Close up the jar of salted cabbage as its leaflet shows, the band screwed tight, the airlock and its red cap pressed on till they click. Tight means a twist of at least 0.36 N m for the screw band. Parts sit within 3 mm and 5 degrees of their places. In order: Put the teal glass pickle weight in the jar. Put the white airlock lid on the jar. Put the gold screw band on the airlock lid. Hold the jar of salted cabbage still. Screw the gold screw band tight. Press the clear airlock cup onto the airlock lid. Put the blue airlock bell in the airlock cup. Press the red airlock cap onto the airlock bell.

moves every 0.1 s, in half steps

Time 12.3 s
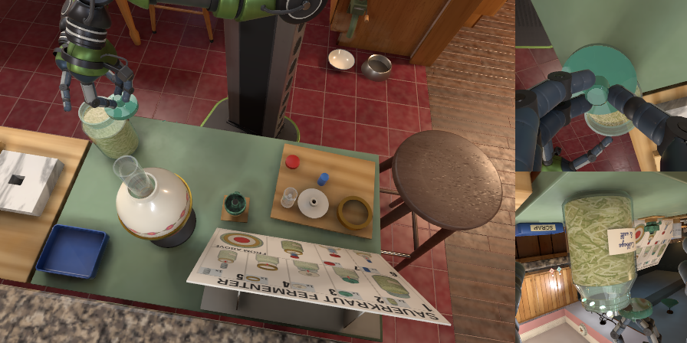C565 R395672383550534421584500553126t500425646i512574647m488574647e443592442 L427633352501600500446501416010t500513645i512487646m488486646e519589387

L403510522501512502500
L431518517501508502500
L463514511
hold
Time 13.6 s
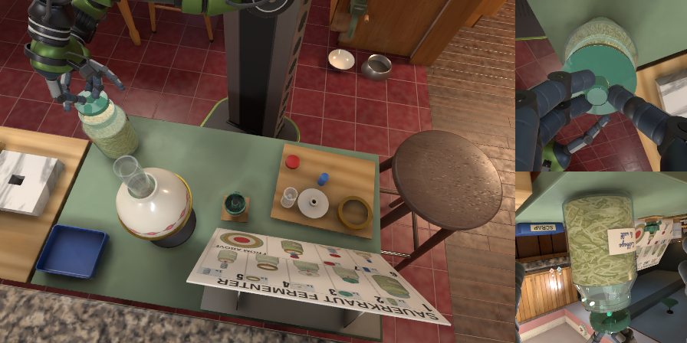C565 R395672383550534421584500553126t500425646i512574647m488574647e443592442 L412636355500600501441501419010t500513645i512487646m488486646e507586385

hold
hold
L498508501501500497500
L494518502502500495500
L494526502502500495500
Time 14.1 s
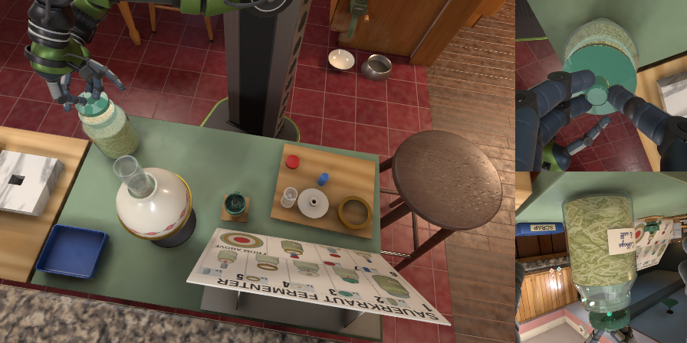C565 R395672383550534421584500553126t500425646i512574647m488574647e443592442 L412638355502600501441502419010t500513645i512487646m488486646e506585385

L494526502502502495500
L498530501
L500534500
L503540501
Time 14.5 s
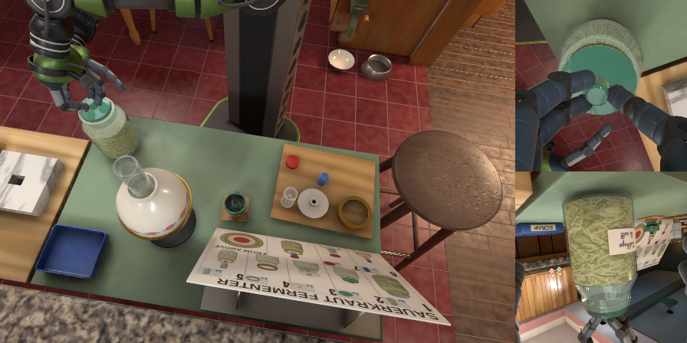C565 R395672383550534421584500553126t500425646i512574647m488574647e443592442 L411644355505600502441505419010t500513645i512487646m488486646e504584385

L503542501
L503538501
L503530501
L503518501
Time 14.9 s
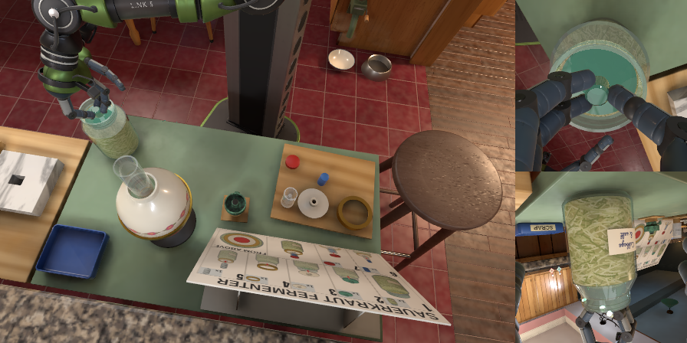C565 R395672383550534421584500553126t500425646i512574647m488574647e443592442 L411651355504600502441504419010t500513645i512487646m488486646e503584384

hold
hold
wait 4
L503496503
hold
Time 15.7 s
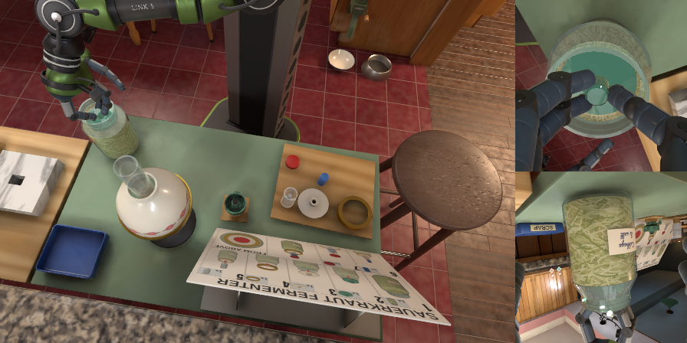C565 R395672383550534421584500553126t500425646i512574647m488574647e443592442 L411652355504600502441504419010t500513645i512487646m488486646e503584384

hold
L503498501
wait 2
L503498501500498500500t500495498i500505498m500506498
Lt500499500i500501500m500501500
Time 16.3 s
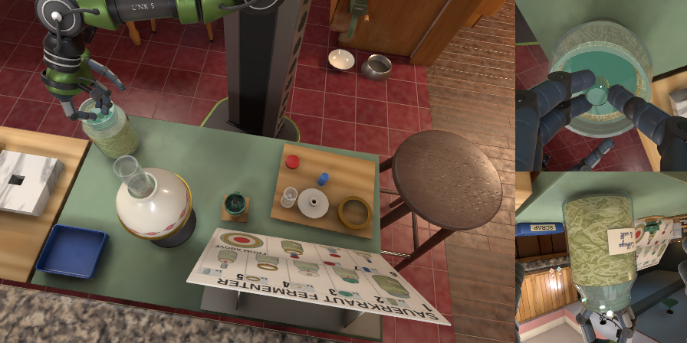C565 R395672383550534421584500553126t500425646i512574647m488574647e443592442 L411652355504600502441504419010t500513645i512487646m488486646e503584385

L503496501t500502500i500498500m500498500
L503492501t500502500i500497500m500497500
L503476501t500503500i500496500m500496500
L505460502t500508500i500492500m500492500
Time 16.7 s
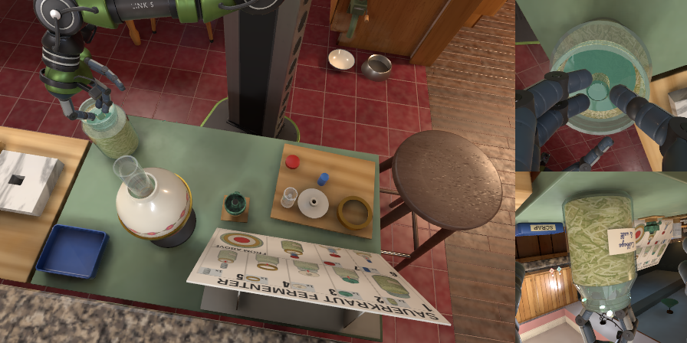C565 R395672383550534421584500553126t500425646i512574647m488574647e443592442 L411651355504600502442504419016t500516645i512484647m488483647e503584385

L519452503t500514500i500487500m500487500
L535456505
L564468508498498501500t500508500i500492500
L593480510
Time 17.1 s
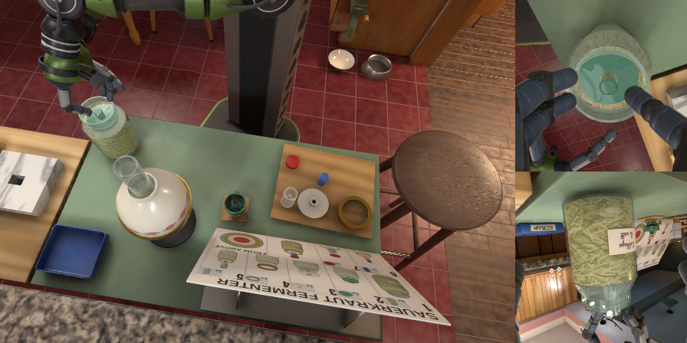C565 R395672383550534421584500554126t500425646i512574647m488574647e443592442 L416643356504600502442504419041t500529645i512472647m488471647e509586386

L616492504498494501500
L627500498498490501500
L631508487498486501500t500501500
L630514479498482501500
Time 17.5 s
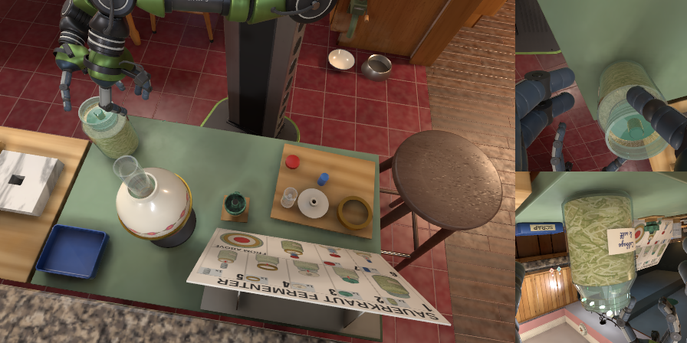C565 R395672383550534421584500554126t500425646i512574647m488574647e443592442 L437642356503600501446502416043t500530645i512470647m488470647e530591389

L627516472498478501500
L625518468498476501500
L624520466498474501500
L624522464498472501500
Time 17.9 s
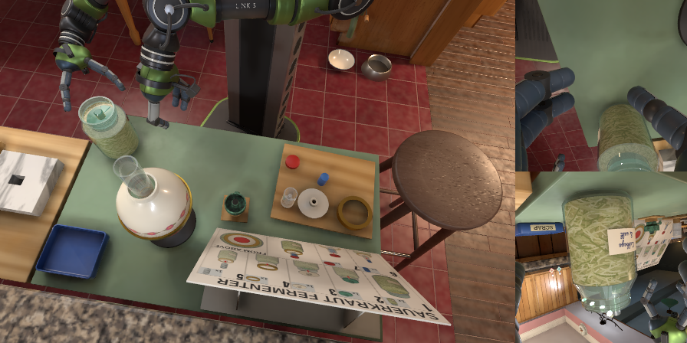C565 R395672383550534421584500553126t500425646i512574647m488574647e443592442 L460646351501600501459501409044t500531645i512470647m488470647e548591394

L624522464498468501500
L623522462498464501500
L621522459497460499500
L618522456497458499500
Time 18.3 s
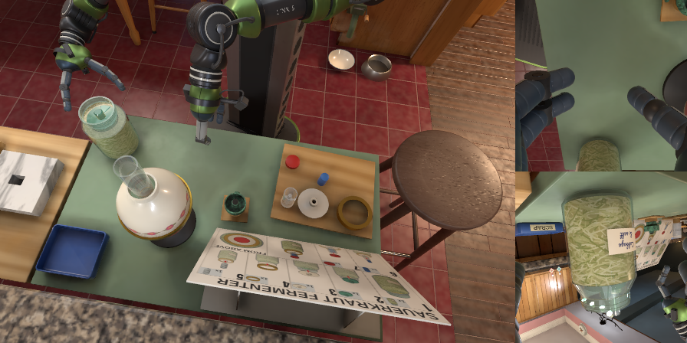C565 R395672383550534421584500554126t500425646i512574647m488574647e443592442 L482650344500600500480500402044t500531645i512470647m488470647e560589403

L611520454497456499500
L605520455500456500500
L600518454500456500500
L598518453499456498500
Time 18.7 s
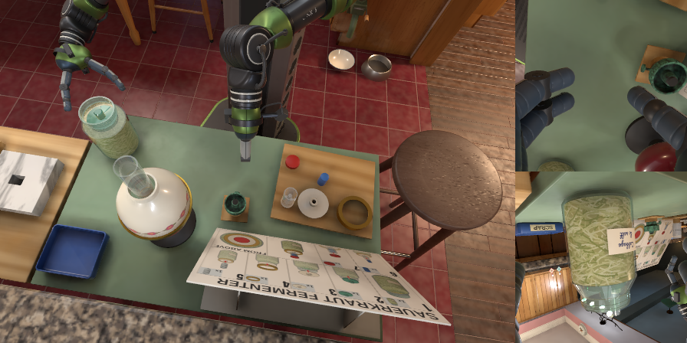C565 R395672383550534421584500553126t500425646i512574647m488574647e443592442 L502654335500600501507501400044t500531645i512470647m488470647e561587413

L595518452497454499500
L593518453497454499500
L595520452499456498500
L596524450499456498500
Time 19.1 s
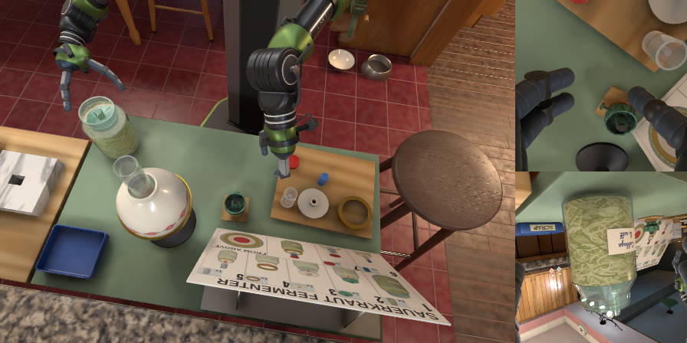C565 R395672383550534421584500553126t500425646i512574647m488574647e443592442 L519657327500600500535501406044t500531645i512470647m488470647e555587418

L600532448499456498500
L602542447497456499500
L597558452497460499500
L587570458499466498500
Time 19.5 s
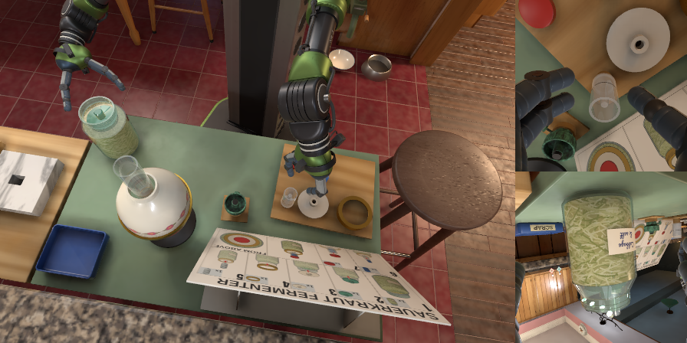C565 R395672383550534421584500553126t500425646i512574647m488574647e443592442 L536664318499600500558501419044t500531645i512470647m488470647e545589414

L564572472499476498500
L540562481499486498500
L520538492
L509516496
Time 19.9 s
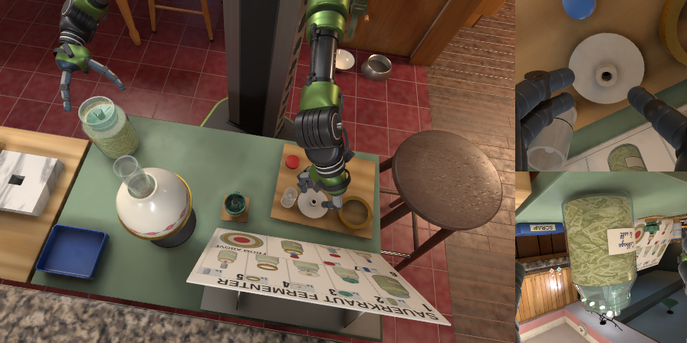C565 R395672383550534421584500553126t500425646i512574647m488574647e443592442 L545676314499600500567501426044t500531645i512470647m488470647e541590408

L503504501499498498500
hold
hold
hold
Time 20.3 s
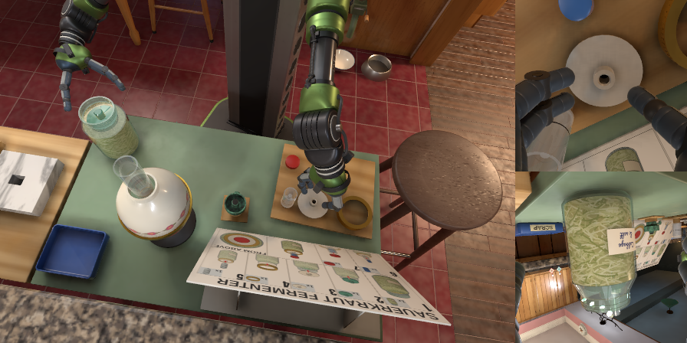C565 R395672383550534421584500553126t500425646i512574647m488574647e443592442 L546676314500600500568500427044t500531645i512470647m488470647e541590408

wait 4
L500500500
hold
hold
L501500502
hold
L503508501t500496500i500505500m500505500
L505524496
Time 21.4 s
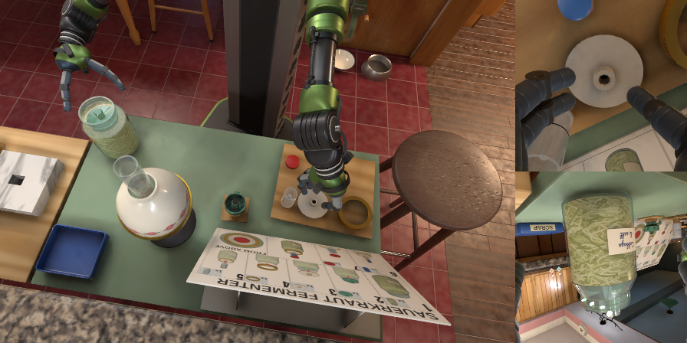C565 R395672383550534421584500553126t500425646i512574647m488574647e443592442 L546677314500600500568500427040t500529645i512472647m488472647e542590407

L507536495t500496500i500505500m500505500
L504540494t500496500i500505500m500505500
L502532499t500496500i500505500m500505500
L500518500t500496500i500505500m500505500
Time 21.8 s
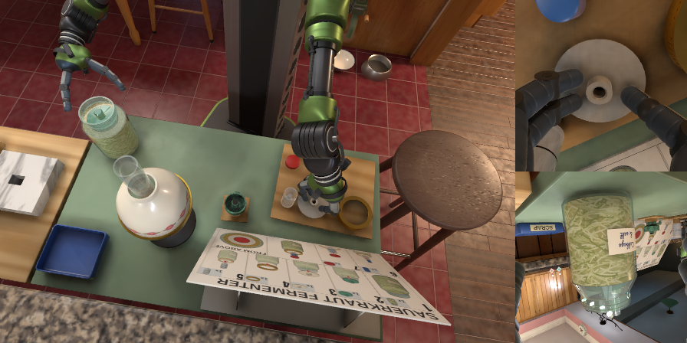C565 R395672383550534421584500553126t500425646i512574647m488574647e443592442 L546684313500600500568500427029t500524645i512478647m488478647e541591404

Lt500496500i500505500m500505500
L501502502t500496500i500505500m500505500
Lt500496500i500505500m500505500
Lt500496500i500505500m500505500
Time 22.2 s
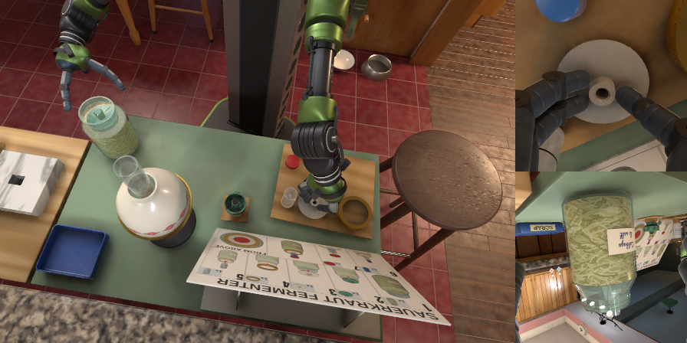C565 R395672383550534421584500553126t500425646i512574647m488574647e443592442 L546684313500600500568500427019t500520645i512483646m488483646e541591403

Lt500496500i500505500m500505500
Lt500501500i500505500m500505500
Li500505500m500505500
Lt500499500i500501500m500501500
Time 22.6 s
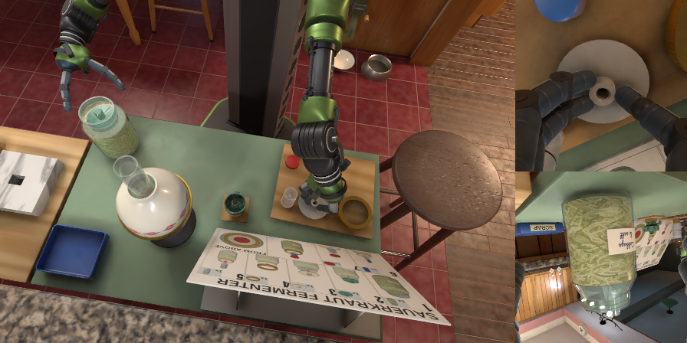C565 R395672383550534421584500553126t500425646i512574647m488574647e443592442 L546684313500600500568500427015t500520645i512488647m488488647e541591403

Lt500494498i500501499m500501499
Lt500489497i500503498m500503498
Lt500488496i500506498m500506498
Li500507498m500506498
L501488502t500491497m500507498
L501468502
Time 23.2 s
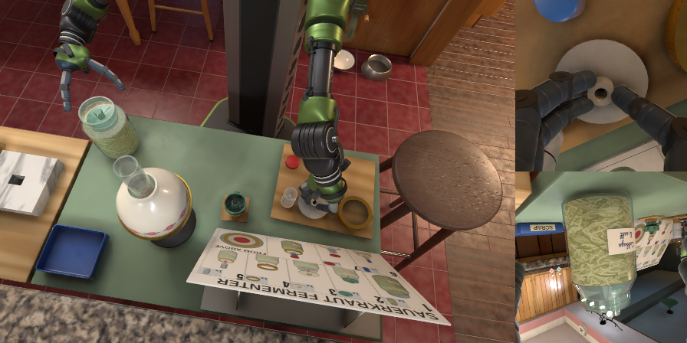C565 R395672383550534421584500553126t500425646i512574647m488574647e443592442 L546684313500600500568500427012t500517645i512488646m488488646e541591404

L499436503i500507497m500507497
L497404503500502500500
L492382508500504500500
L487372510500506500500
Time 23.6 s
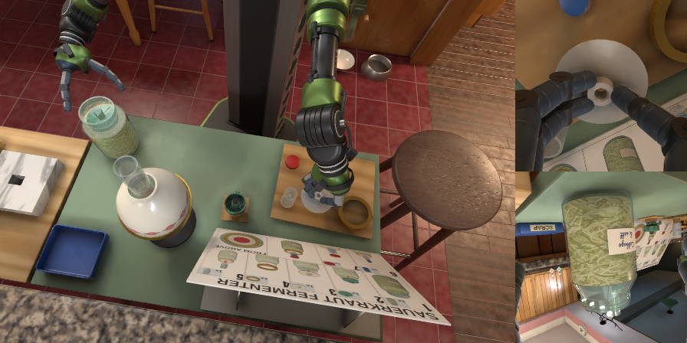C565 R395672383550534421584500554126t500425646i512574647m488574647e443592442 L546669313500600500567500426012t500517645i512488646m488488646e542590409

L475374517501510502500
L462376522501514502500
L445386529501522502500
L429402538500528500500
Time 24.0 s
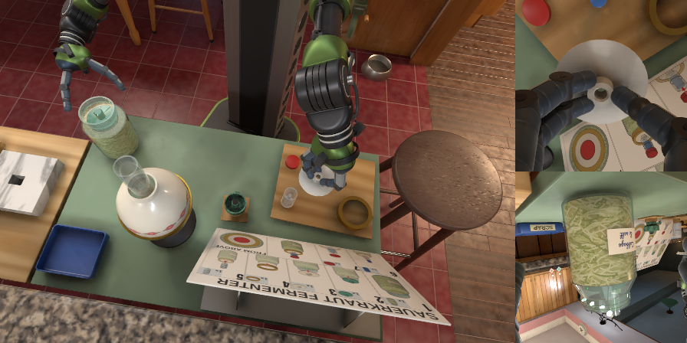C565 R395672383550534421584500554126t500425646i512574647m488574647e443592442 L539646317500600499561500421012t500517645i512488646m488488646e544589416

L415424546502536499500
L407448551503540501500
L403468553503544501500
L403486553501546502500
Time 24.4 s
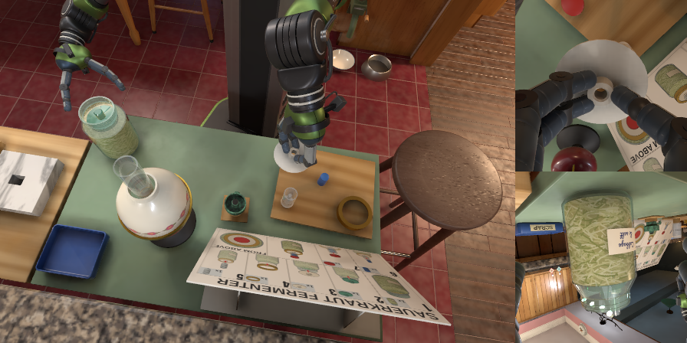C565 R395672383550534421584500554126t500425646i512574647m488574647e443592442 L523635325500600500540500409012t500517645i512488646m488488646e553587419

L404494550501546502500
L404500550501546502500
L403500548501546502500
L401500547501546502500
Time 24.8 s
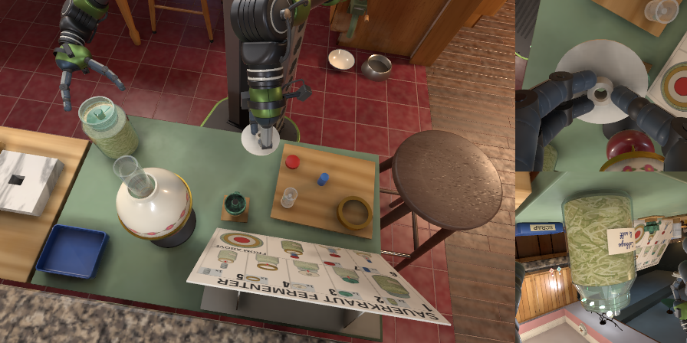C565 R395672383550534421584500554126t500425646i512574647m488574647e443592442 L505635334501600499513499401012t500517645i512488646m488488646e561586414

L396500547503546501500
L392500547503546501500
L385500547501546502500
L382500549501544502500
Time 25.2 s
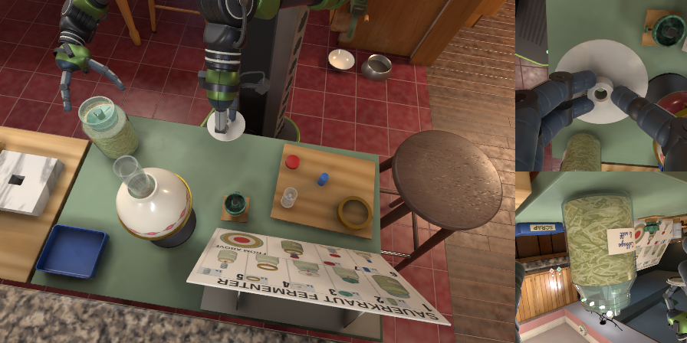C565 R395672383550534421584500553126t500425646i512574647m488574647e443592442 L486634342501600500485500401012t500517645i512488646m488488646e561588405

L377500548501542502500
L374500545503538501500
L373500544503534501500
L373500544501530502500
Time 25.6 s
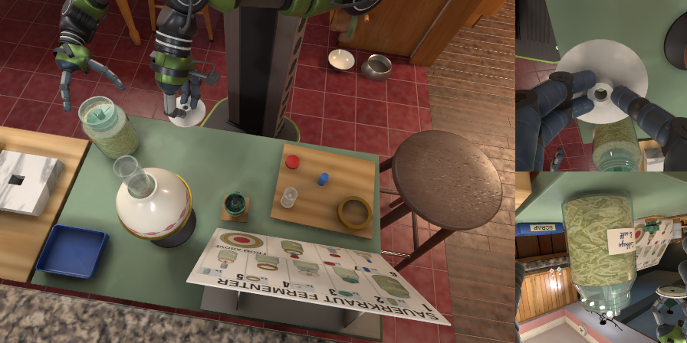C565 R395672383550534421584500553126t500425646i512574647m488574647e443592442 L464634349501600500461500408012t500517645i512488646m488488646e550591395

L371500540502528504500
L372502535501524502500
L372504526501520502500
L374508519501516502500
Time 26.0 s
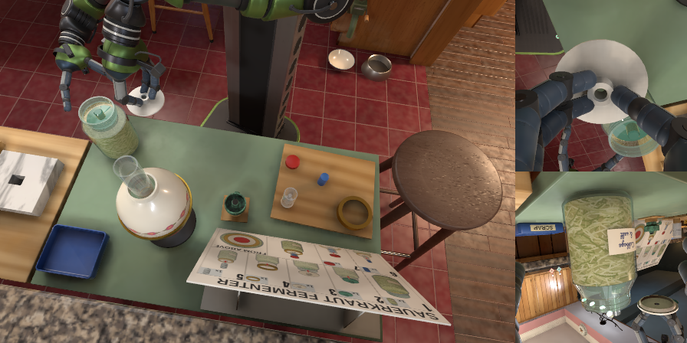C565 R395672383550534421584500553126t500425646i512574647m488574647e443592442 L440635356501600500447500415012t500517645i512488646m488488646e532591390

L374514509501512502500
L376520499501510502500
L390526495
L416530500501506502500
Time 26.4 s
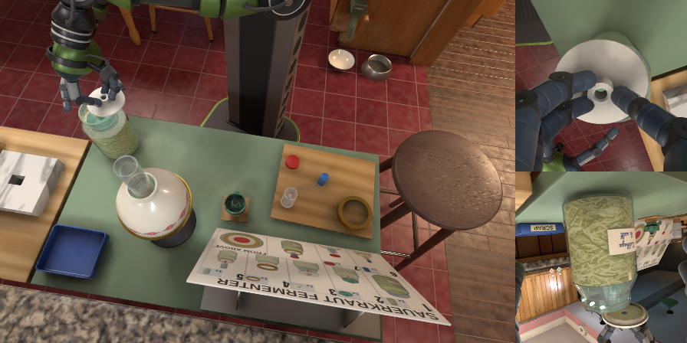C565 R395672383550534421584500553126t500425646i512574647m488574647e443592442 L418639356501600501442501419012t500517645i512488646m488488646e512587386

L450524503
L477514503
hold
hold
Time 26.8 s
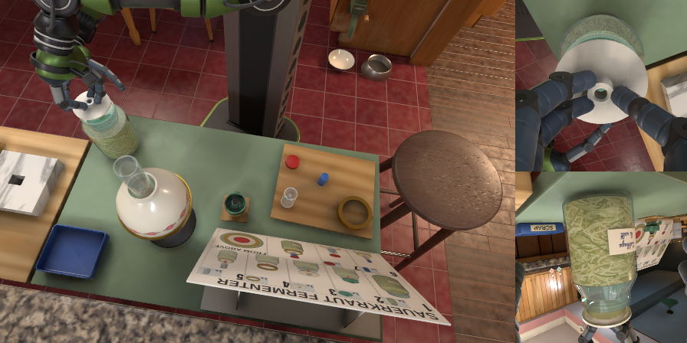C565 R395672383550534421584500553126t500425646i512574647m488574647e443592442 L410642356501600501440501420012t500517645i512488646m488488646e506585385

hold
hold
L504506500
L506514500498500501500
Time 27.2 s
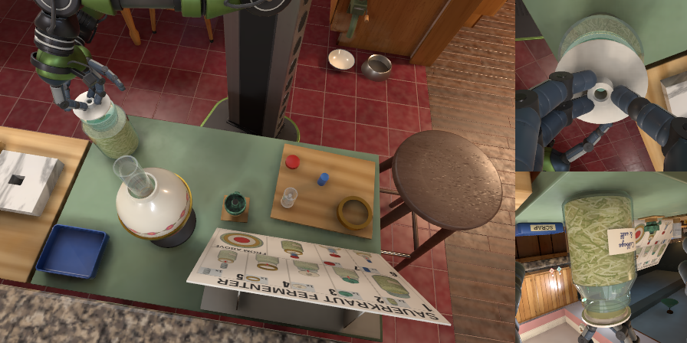C565 R395672383550534421584500553126t500425646i512574647m488574647e443592442 L411643356500600501440501420012t500517645i512488646m488488646e506585385

L506518500
L504518500
L504516500
L504512500
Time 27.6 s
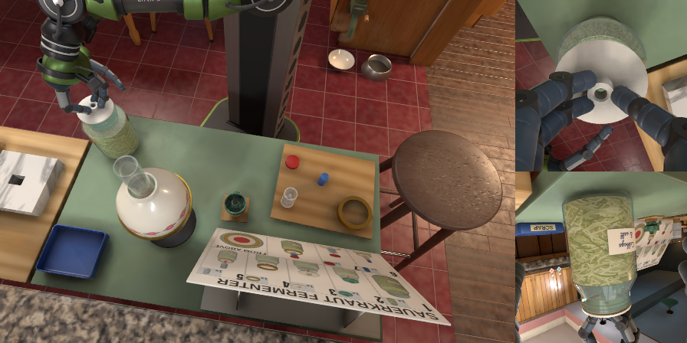C565 R395672383550534421584500553126t500425646i512574647m488574647e443592442 L411646356500600500440500420012t500517645i512488646m488488646e507585386

hold
hold
L503500501
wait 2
Lt500496499i500504499m500503499
Lt500499500i500501500m500501500
L503498501t500502500i500498500m500498500
L503496501t500503500i500497500m500497500
L504480500t500504500i500496500m500496500
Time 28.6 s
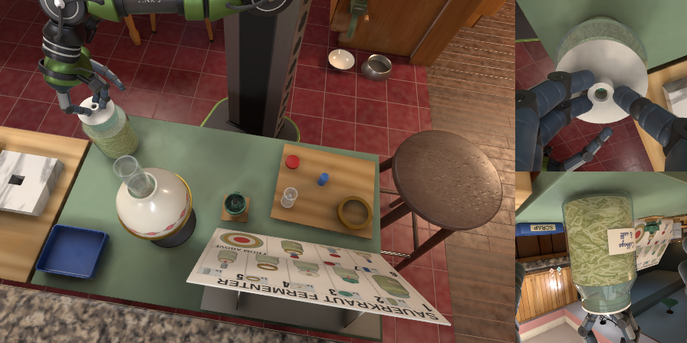C565 R395672383550534421584500553126t500425646i512574647m488574647e443592442 L411647356500600500440500420016t500519645i512486646m488486646e507586386

L509464501t500508500i500489500m500490500
L525456503500498500500t500516500i500482500m500482500
L546462507500494500500t500523500i500476500m500476500
L580474510500490500500t500527500i500473500m500472500
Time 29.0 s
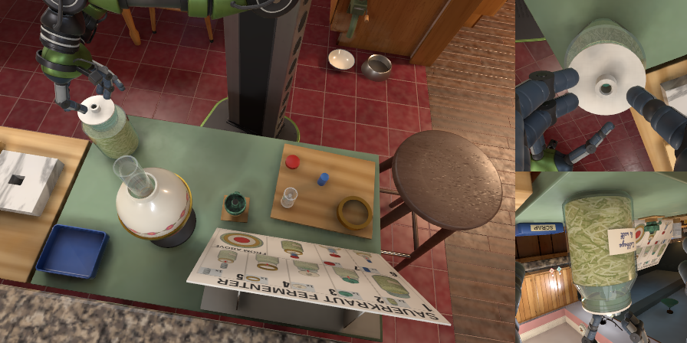C565 R395672383550534421584500554126t500425646i512574647m488574647e443592442 L415640356500600500441500419047t500534645i512470647m488470647e510587386

L606484511500486500500t500528500i500472500m500471500
L624496501500482500500t500524500i500474500m500474500
L630504490500476500500t500514500
L631512481502472499500
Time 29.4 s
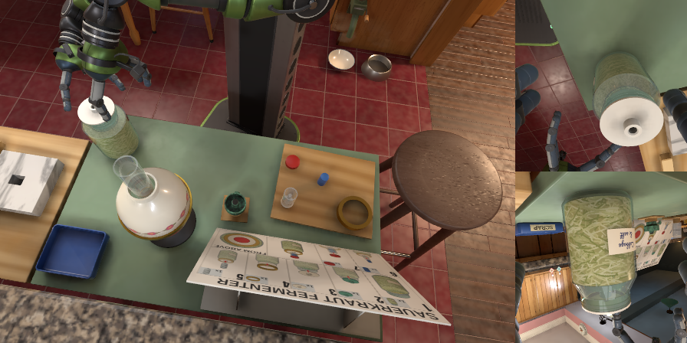C565 R395672383550534421584500554126t500425646i512574647m488574647e443592442 L435639357499600500451500413108t500564646i512439647m488438647e528591389

L631516476501468497500
L629518471499466498500
L627518467499464498500
L626520465499460498500
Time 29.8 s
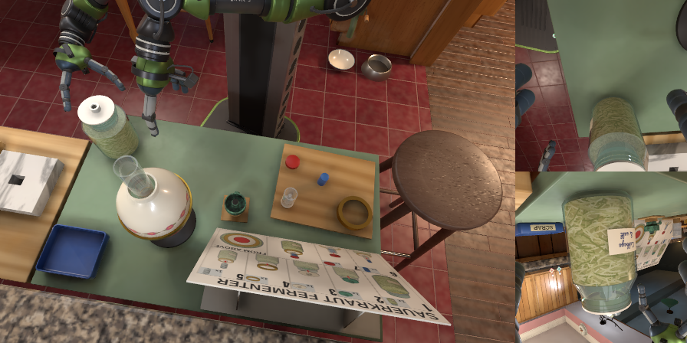C565 R395672383550534421584500553126t500425646i512574647m488574647e443592442 L458642352499600500470500405112t500565646i512436647m488436647e546592393

L624520466499458498500
L620520466499456498500
L614518466500456500500
L606518467500454500500
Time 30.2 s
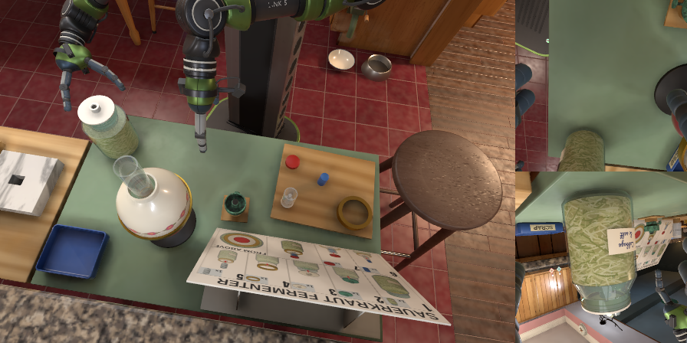C565 R395672383550534421584500554126t500425646i512574647m488574647e443592442 L480646345499600501497501400112t500565646i512436647m488436647e558590401

L600518470497454499500
L594516470497454499500
L589516470499456498500
L585514469499456498500
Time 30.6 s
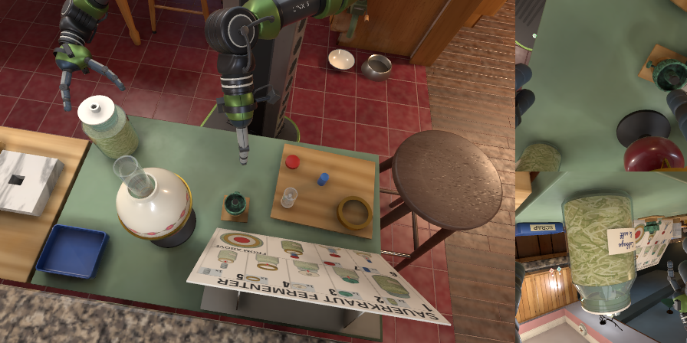C565 R395672383550534421584500554126t500425646i512574647m488574647e443592442 L497649340499600501525501403112t500565646i512436647m488436647e562588408

L583514470499456498500
L580514469499454498500
L580514467499454498500
L577514466499454498500
